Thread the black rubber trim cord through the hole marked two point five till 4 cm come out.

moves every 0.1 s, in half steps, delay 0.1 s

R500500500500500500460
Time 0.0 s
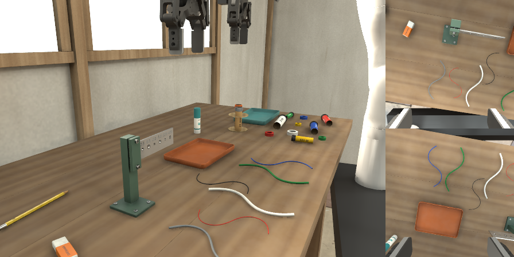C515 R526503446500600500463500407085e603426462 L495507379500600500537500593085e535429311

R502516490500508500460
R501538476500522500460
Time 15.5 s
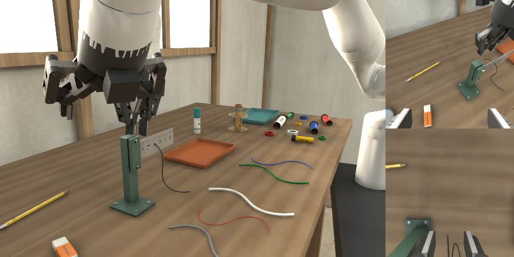C515 R465547414486599508551500586049e554472396 L464526356466571562588500548085e518458233

R498414498508500514536
R500424500506500512500
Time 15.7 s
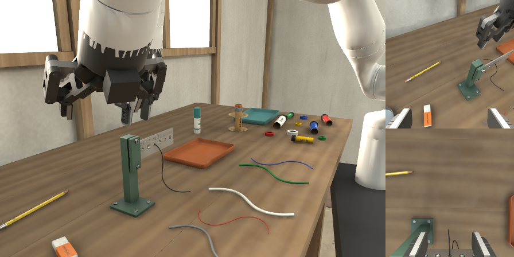C515 R465540414483598510551500586054e556471396 L464526356466571562588500548085e518458233

R500446504506500508500
R500478500
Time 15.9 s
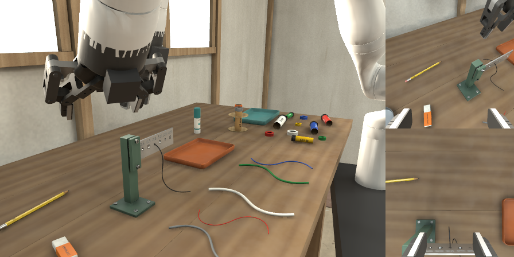C515 R465531415478597513551500586068e560466395 L464526356466571562588500548085e517458233

hold
hold
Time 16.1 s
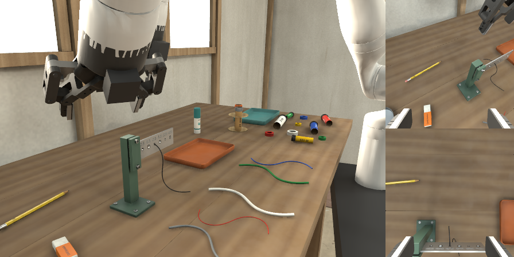C515 R465530414478597513551500586085e560466395 L464526356466571562588500548085e517458233

R500500502
hold
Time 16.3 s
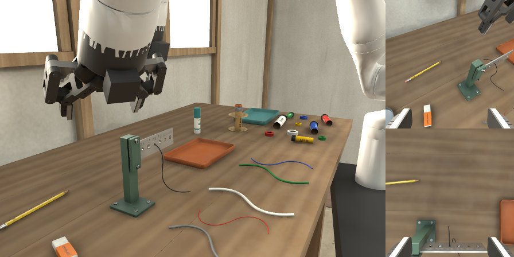C515 R465531414478597513551500586085e560466395 L464526356466571562588500548085e518458233

hold
hold
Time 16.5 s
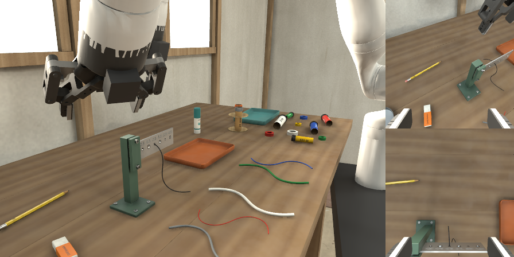C515 R465531414478597513551500586085e560466395 L464526356466571562588500548085e518458233

hold
hold
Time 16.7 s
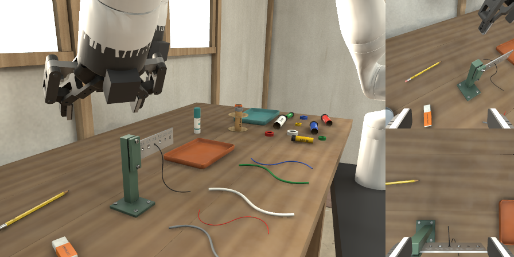C515 R465531414478597513551500586085e560466395 L464526356466571562588500548085e518458233

hold
hold
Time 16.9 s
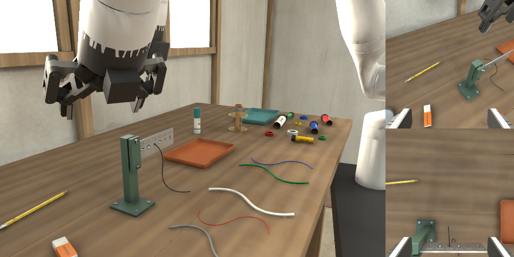C515 R465531414478597513551500586085e560466395 L464526356466571562588500548085e518458233

done
